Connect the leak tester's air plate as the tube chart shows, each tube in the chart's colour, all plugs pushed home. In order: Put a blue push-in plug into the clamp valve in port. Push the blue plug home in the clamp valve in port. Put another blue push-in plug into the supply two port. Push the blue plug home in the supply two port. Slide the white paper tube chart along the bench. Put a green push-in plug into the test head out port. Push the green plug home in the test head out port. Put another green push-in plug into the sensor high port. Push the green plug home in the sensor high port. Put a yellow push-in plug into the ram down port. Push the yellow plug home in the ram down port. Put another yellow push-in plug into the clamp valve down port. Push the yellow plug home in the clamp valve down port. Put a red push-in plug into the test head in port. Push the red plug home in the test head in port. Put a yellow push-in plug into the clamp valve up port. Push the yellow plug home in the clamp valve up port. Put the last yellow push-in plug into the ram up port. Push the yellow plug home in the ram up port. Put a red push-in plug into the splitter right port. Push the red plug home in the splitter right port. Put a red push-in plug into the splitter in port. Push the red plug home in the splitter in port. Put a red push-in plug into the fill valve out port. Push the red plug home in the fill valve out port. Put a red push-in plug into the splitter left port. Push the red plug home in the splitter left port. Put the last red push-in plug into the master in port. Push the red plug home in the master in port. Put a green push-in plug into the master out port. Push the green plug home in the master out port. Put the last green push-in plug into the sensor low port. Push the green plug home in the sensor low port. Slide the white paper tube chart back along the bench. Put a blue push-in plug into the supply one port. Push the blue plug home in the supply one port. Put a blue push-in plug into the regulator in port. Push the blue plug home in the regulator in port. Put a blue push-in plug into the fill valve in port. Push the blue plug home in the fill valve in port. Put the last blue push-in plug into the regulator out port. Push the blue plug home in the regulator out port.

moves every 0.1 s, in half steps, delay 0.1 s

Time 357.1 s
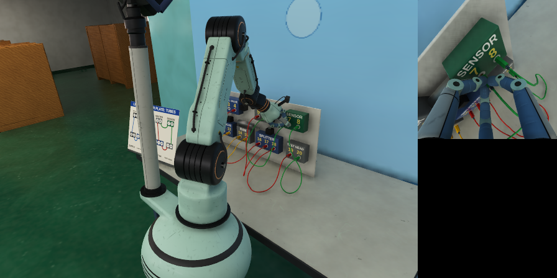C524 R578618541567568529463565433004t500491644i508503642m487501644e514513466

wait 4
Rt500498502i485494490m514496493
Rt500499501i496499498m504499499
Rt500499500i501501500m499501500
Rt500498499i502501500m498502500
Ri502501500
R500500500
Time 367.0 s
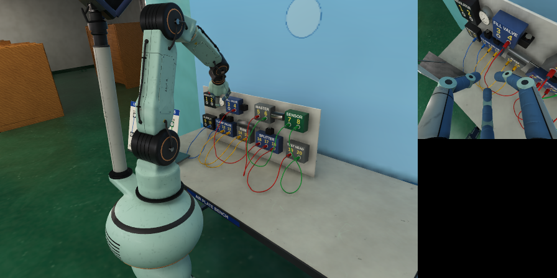C524 R503594576498578562576542450030t500477647i520512647m480512647e467501471

B493540501
B493540500
B493540500
B494539500
B494538501
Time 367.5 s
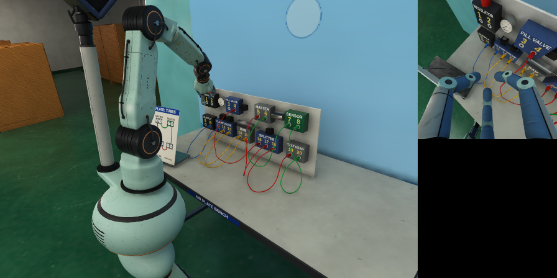C524 R486594590498578562576541450030t500477647i520512647m480512647e450501485

B494538501
B494537500
B494536500
B495534500
B495532501
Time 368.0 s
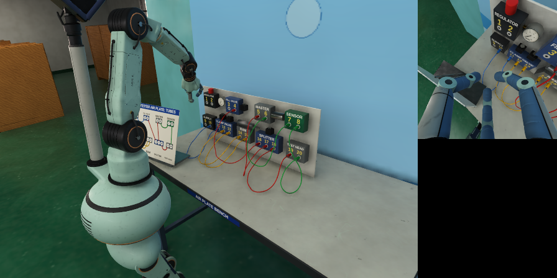C524 R469595603498578562576541450030t500477647i520512647m480512647e434501498

B495530501
B495529500
B496527500
B496525500
B496522500
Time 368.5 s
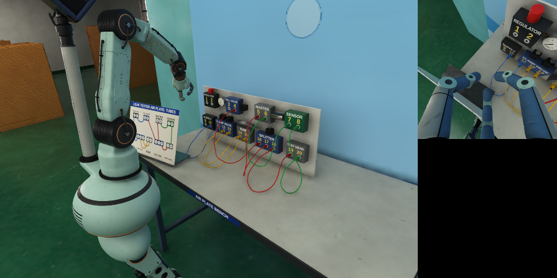C524 R457594613498578562576541450030t500477647i520512647m480512647e421501508

B497519500
B497517500
B498515500
B498512500
B499509500
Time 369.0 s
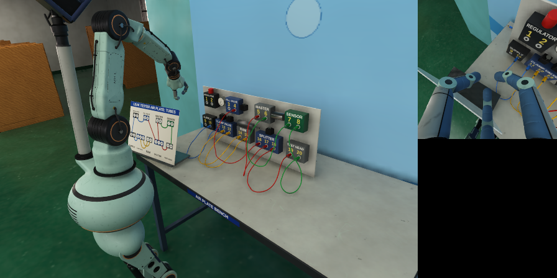C524 R450594618498578562576541450030t500477647i520512647m480512647e413501514

B499506500
hold
hold
hold
R498494499498494499500t500497500i502501500m498501500
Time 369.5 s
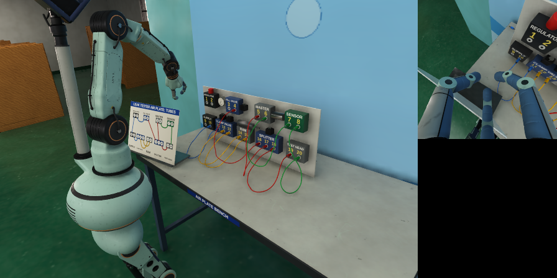C524 R448594620498578562576541450030t500477647i520512647m480512647e411501516

R494490501498486496500
R489488502496480495500
R485488504494474494500
R482490505493468493500
R478492504493464493500
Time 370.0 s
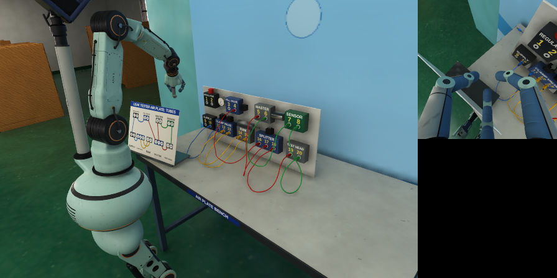C524 R446592620492580559584537461035t500474647i522513647m478513647e411502516

R475494505492464494500
R475496505490462493500
R477498506490462493500
R477498506490464493500
R474498507490464493500
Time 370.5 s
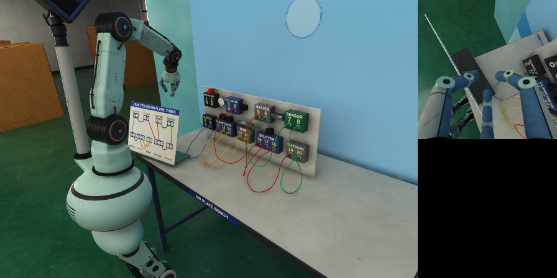C524 R438591621478586546596528492035t500474647i522513647m478513647e413503521

R472500506490464493500
R475500505489464495500
R477502506487464494500
R476502508487464494500
R474504507489466495500
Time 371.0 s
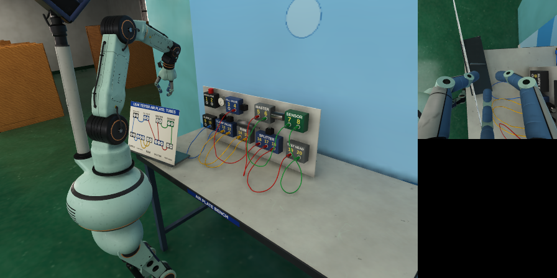C524 R431591622472591530595523520035t500474647i522513647m478513647e415506528

R474504507489464495500
R474504507487464494500
R476506508487466494500
R476508508487466494500
R474510507486464496500
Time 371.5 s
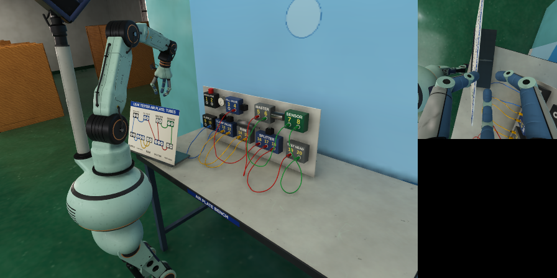C524 R424592623470595510585522548035t500474647i522513647m478513647e415510538

R474512507484464494500
R477514506483466493500
R477516506484468494500
R481518507485472497500
R485520504485476497500
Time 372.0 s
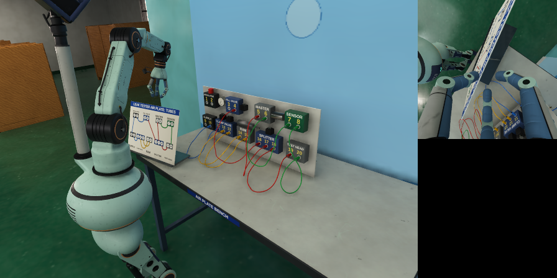C524 R417596624477596486566526571035t500474647i522513647m478513647e413517549

R491520503488482497500
R494516501491488499500
hold
R500502500
hold
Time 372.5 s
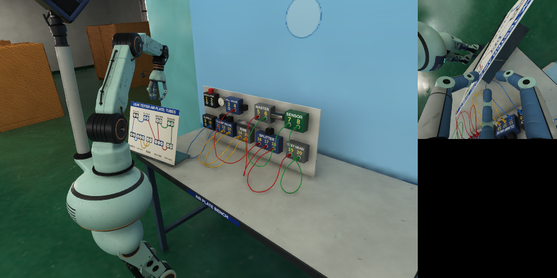C524 R416600625481595475557532576035t500474647i522513647m478513647e412522556

hold
R496522495t500506500i495497500m505497500
R491544489
R488556485t500506500i495497500m505497500
R488556485t500506500i495497500m505497500
R490548486t500506500i495497500m505497500
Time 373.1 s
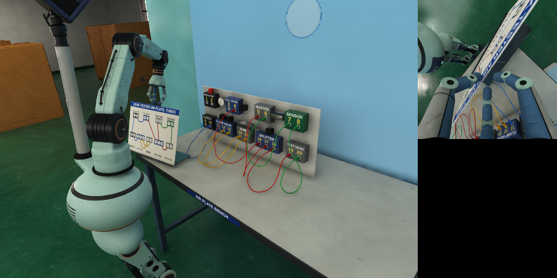C524 R414607623481595475557532576024t500480647i518510647m482510647e411522556

R492534490t500506500i495497500m505497500
R496520495t500506500i495497500m505497500
Rt500506500i495497500m505497500
R500502500t500501499i494497499m505497499
Rt500500499i494496499m505497499
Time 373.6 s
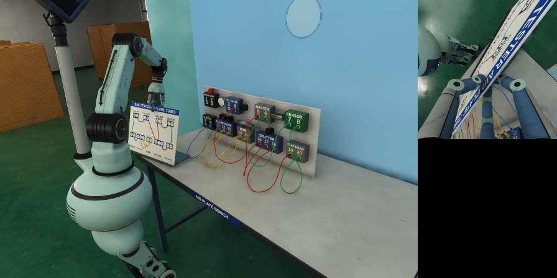C524 R412616620481595475557532576010t500487648i511507647m488507647e411522557

Ri495497500m505497500
hold
Rt500510495i489493492m511494493
R500492500t500525485i472484474m527484475
R499484497t500535473i461478454m538478455
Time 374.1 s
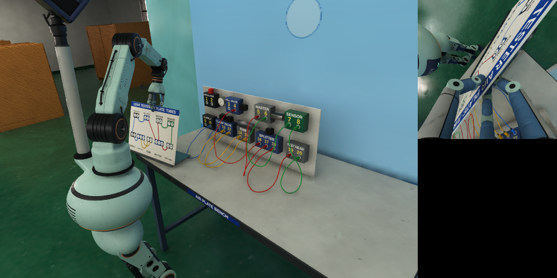C524 R412616620481595475557531576000t500488646i505503647m494503647e411522557

R501470496t500536471i460477451m539478452
R502460489
R506450477t500535471
R507448464
R512456453497500501500
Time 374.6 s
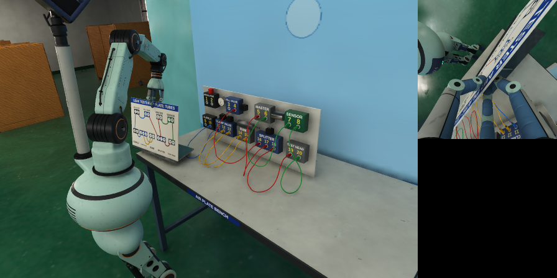C524 R413608617481595476557531576000t500490646i504504646m495503646e411519552

R518468445
R524476442497502501500
R531480439499504502500
R535484437499504502500
R539486435497504501500
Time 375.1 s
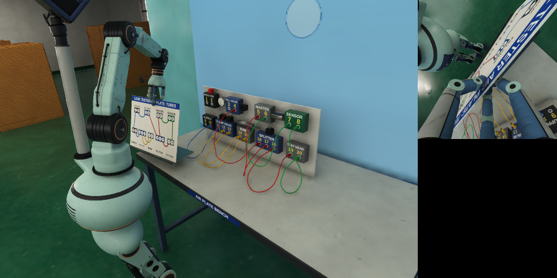C524 R419602602480595476559531575000t500491646i504504646m495503646e411511540

R542488434497504501500
R544490433497504501500
R548490431497504501500
R549492434499504502500
R551494435499504502500
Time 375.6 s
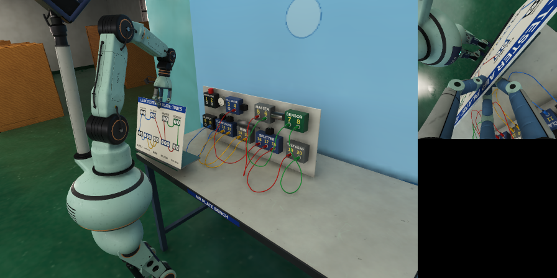C524 R430601586480595476562531572000t500491645i504504646m495503646e413505527

R552496436497504501500
R554498437498506499500
R553498439498506499500
R554498437497506501500
R556500438
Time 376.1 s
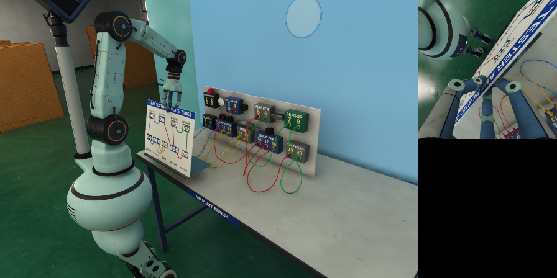C524 R446601567479595478566531569000t500491646i504504646m495503646e414502518

R556502441497504501500
R557504440497506501500
R556504441499506502500
R556504441500506500500
R556504441498506499500
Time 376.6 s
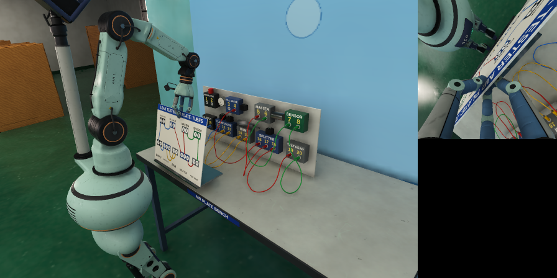C524 R461604551477595479569531565000t500491646i504504646m495503646e417502514

R555506443497506501500
R554506447497504501500
R551504450497504501500
R548504450498504499500
R543504454500504500500
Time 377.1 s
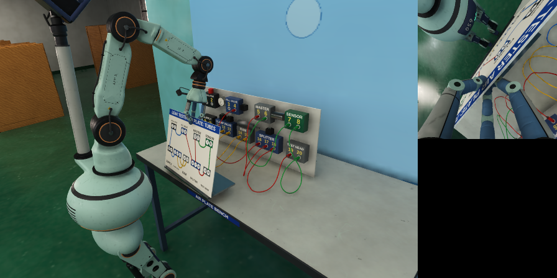C524 R475606537476595480572531562000t500491646i504504646m495503646e424504513

R538502458
R534502460
R531504465497500501500
R528504473
R526508479
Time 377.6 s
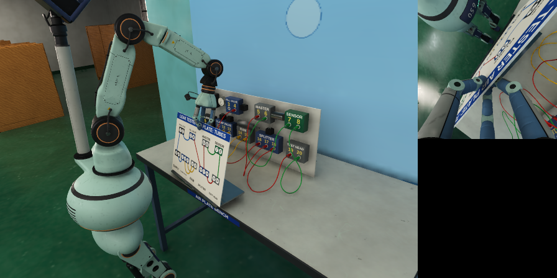C524 R486609525476595480573531561000t500491645i504504646m495503646e430506511

R526512486
R526512498
R524512511
R521510516
R519506515
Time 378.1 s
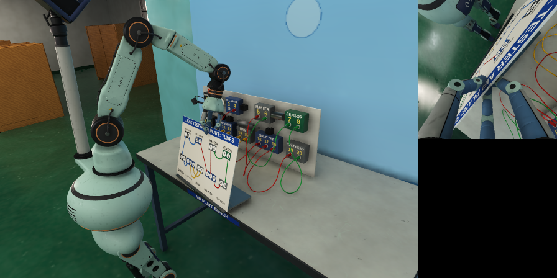C524 R493614524476595480573531560000t500491645i504504646m495503646e437509512

R514502512
R511498509
R506496506m539477453
hold
hold
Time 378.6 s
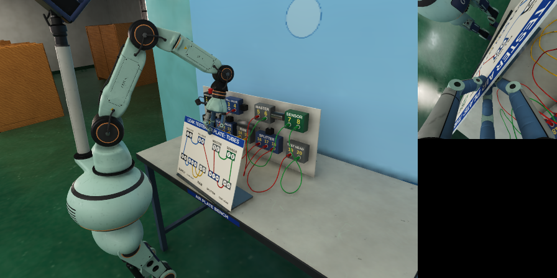C524 R496616527476595480573531561000t500491645i504503646m495503646e440511514

R500496500
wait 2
R505496503
R511494509
R517494514
R521494516
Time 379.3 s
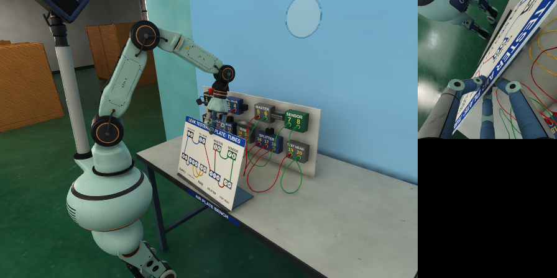C524 R498616528476595480573531561000t500491645i504503646m495503646e441512515

R524494521
R529494524
R533494527
R531494526
R531494526
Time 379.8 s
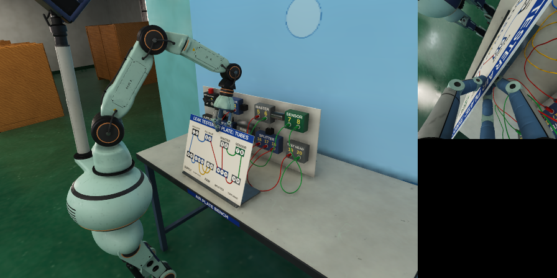C524 R504616533476595480573531561000t500491645i504503646m495503646e447516518

R529494524
R528494523
R524494521
R522494517
R516494513
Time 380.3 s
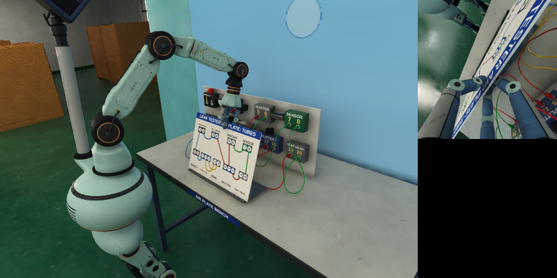C524 R513616540476595480573531561000t500491645i504503646m495503646e453522521

R508494506
R503496502
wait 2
R500498500t500528480i467480466m532481467
R502492501t500510494i487492491m513492491
R503480502t500499500i501500500m499500500
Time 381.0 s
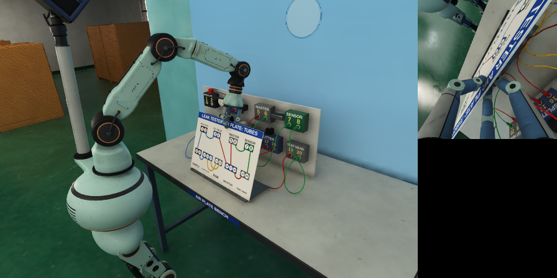C524 R514616542476595480573531561000t500491646i504503646m495503646e455524522

R506468506t500497500i502501500m498502500
R502454511503500495500t500496499i503502499m496502499
R492450519507500493500t500486500i512507500m488506500
R469446528509500494500t500485500i512507500
R448448538509498494500t500492501m491505501
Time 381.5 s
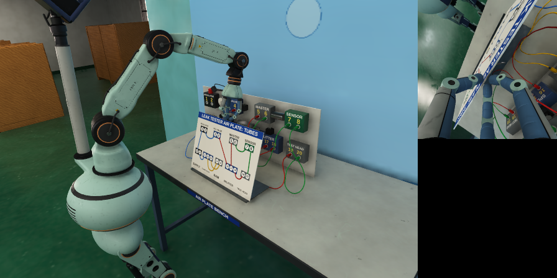C524 R514605545479596483574527562018t500479646i512508646m487508646e451521522

R433456542509496497500t500501500i505502500
R427466540509494501500m498501500
R431476535508496503500t500502500
R442484529505496503500
R457490522505498503500
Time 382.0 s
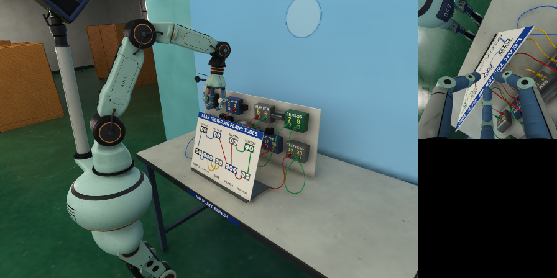C524 R496596555481598490572521566029t500477646i519511646m481511646e436511520

R471494514
R486498507
hold
hold
hold
B500501500
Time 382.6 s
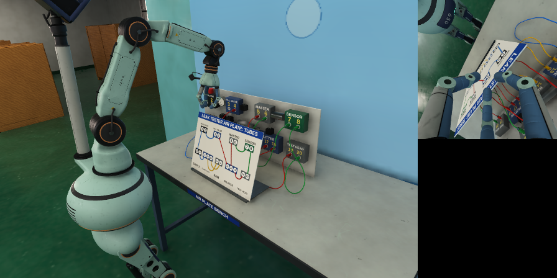C524 R491595558480598491572520567029t500477646i519511646m480511646e432508519

B500504500
B500507500
B499511500
B499515500
B499518499
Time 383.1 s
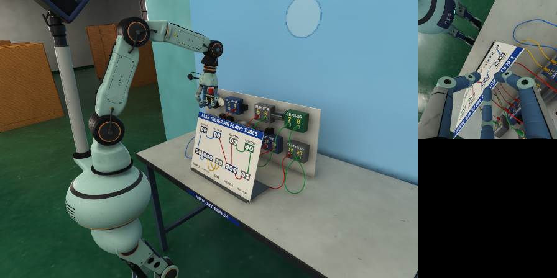C524 R488595560480598491572520567029t500477646i519511646m480511646e430508521

B499521499
B499524500
B499527500
B499530499
B499533499
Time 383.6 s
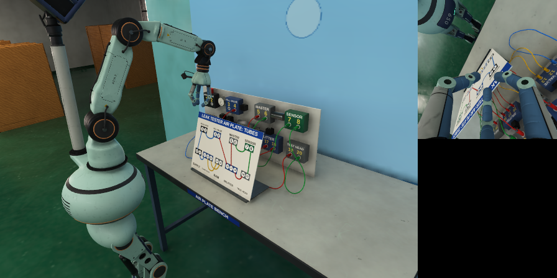C524 R479595569480598492572520567029t500477646i519511646m480511646e422508529

B498534500
B498536500
B498537499
B499538499
B499539499
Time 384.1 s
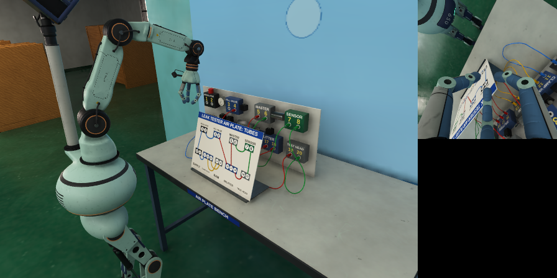C524 R466595582480598492572520566029t500477646i519511646m480511646e408508542

B498540499
B498539499
R498498499 B498538500
B498537500
B499535499
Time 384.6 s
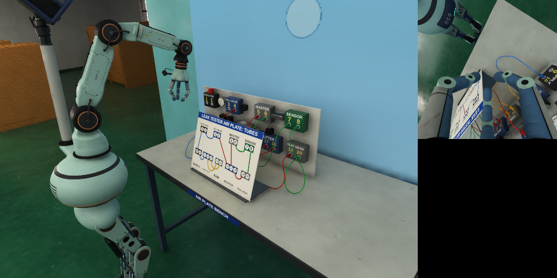C524 R451594597480598492572520566029t500477646i519511646m480511646e393508557

B499535499
B499533499
B498530500
B499528500
B499525500
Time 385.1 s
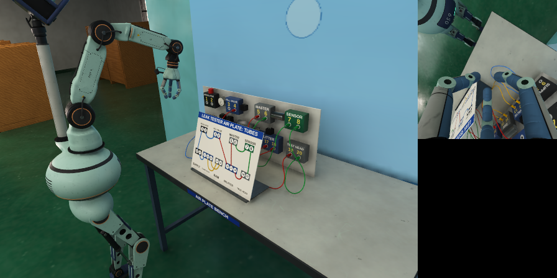C524 R438594610480598492572520566029t500477646i519511646m480511646e381508570

B499522499
B499519499
B499515500
B499512500
B500508500
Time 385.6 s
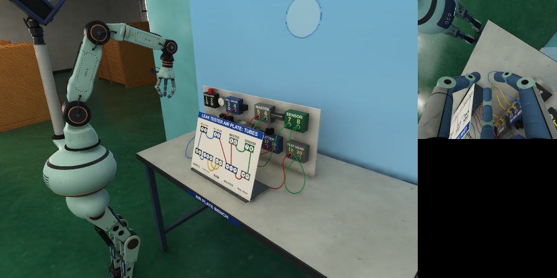C524 R432594617480598492572520566029t500477646i519511646m480511646e373508578

B500505500
B500502499
B500503497
B501507495
B501512493
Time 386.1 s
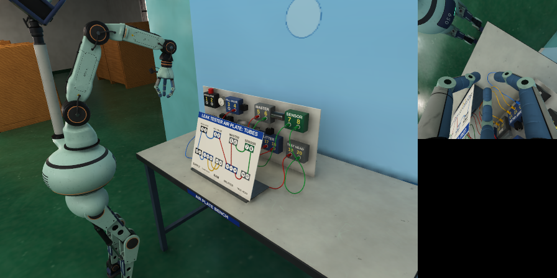C524 R430594618480598492573520566029t500477646i519511646m480511646e371508580

B502517489
B502520486
B503523484
B503527482
B503530480
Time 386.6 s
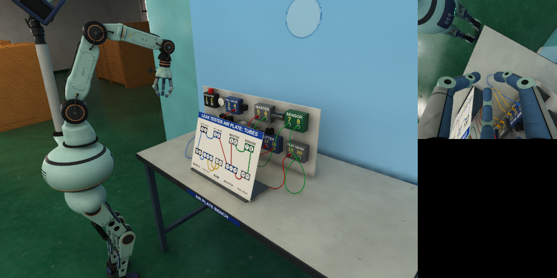C524 R427594621480598493575520563029t500477646i519511646m480511646e366508586

B504532479
B504534477
B504536476
B504537475
B505538474
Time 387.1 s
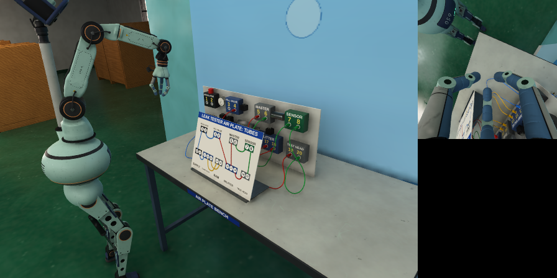C524 R422594629479598494580520556029t500477646i519511646m480511646e359508598

B505538474
B505538475
B505538475
B504537475
B504534476
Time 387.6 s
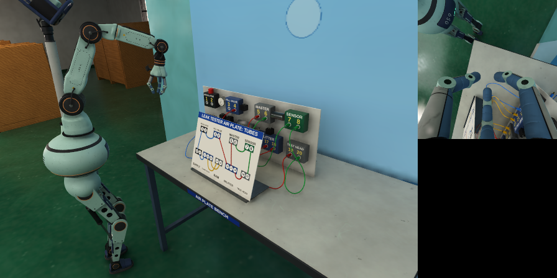C524 R417594637479598496585520548029t500477646i519511646m480511646e351508614

B504533477
B504530479
B503528481
B503525484
B502522486
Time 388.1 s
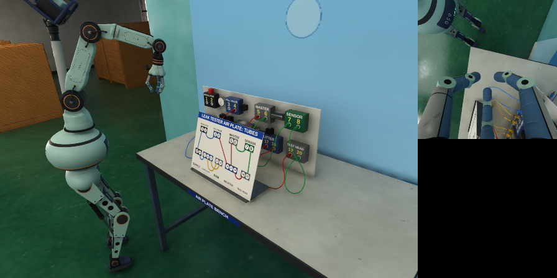C524 R413594646479598498589520540029t500477646i519511646m480511646e346508626

B502518487
B501514490
B501510493
B501505496
B501502498
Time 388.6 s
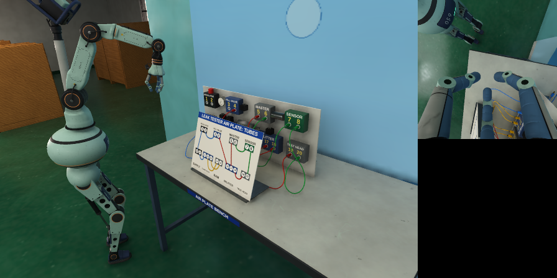C524 R412594649479598499591520537029t500477646i519511646m480511646e343508633

B502503495
B505508488
B509513480
B513518473
B516521467
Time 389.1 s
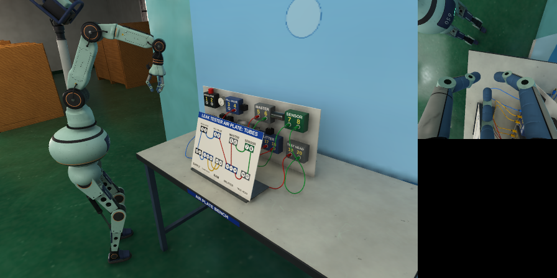C524 R414594649479598500592520533029t500477646i519511646m480511646e344508636

B519525461
B522528455
B524531451
B525533447
B527535443
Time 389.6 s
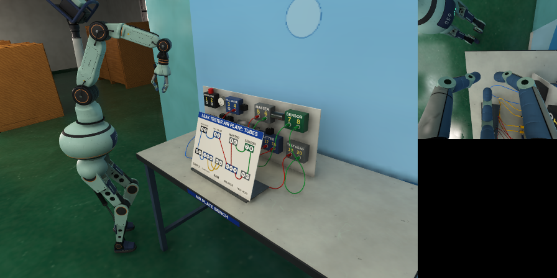C524 R421594649479598503596520520029t500477646i520511646m480511646e351508646

B527535443
B528536441
B528536443
B528535443
B527534446
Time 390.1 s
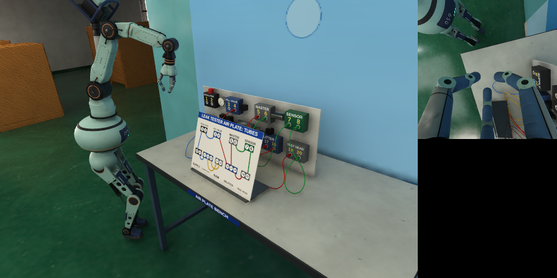C524 R432594645480598508598520496029t500477646i520511646m480511646e362508658

B525532447
B523530452
B521527456
B518524462
B515521467
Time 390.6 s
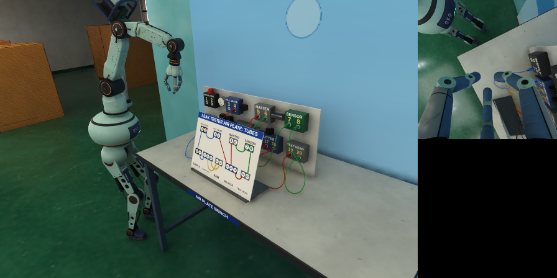C524 R441594641482598512596520478029t500477646i520511646m480511646e374508667

B512516475
B509512481
B505507489
B502503495
B501503497
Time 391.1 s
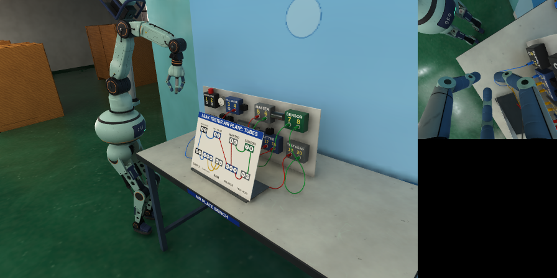C524 R444594639483598513594520471029t500477646i520511646m480511646e381508670

B502506493
B505512487
B507517482
B509521477
B511524473
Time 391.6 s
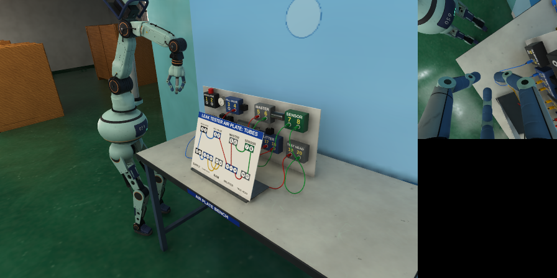C524 R445594639483598514592520467029t500477646i520511646m480511646e383508672

B512528469
B514531465
B515533463
B516535462
B516536460
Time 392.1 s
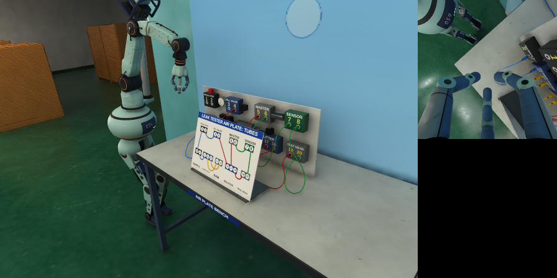C524 R450594639485598515588520457029t500477646i520511646m480511646e392508680

B516537459
B517537458
B517536459
B516535461
B515533463
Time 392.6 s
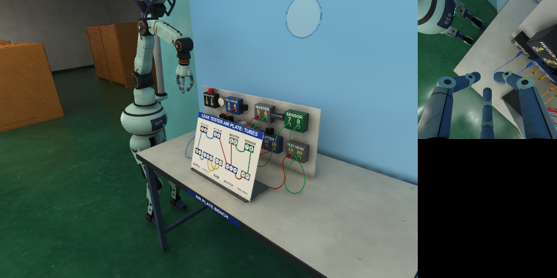C524 R456594640488598517580520444029t500477646i520511646m480511646e406508688

B514531465
B512529467
B511525472
B510522476
B508518480
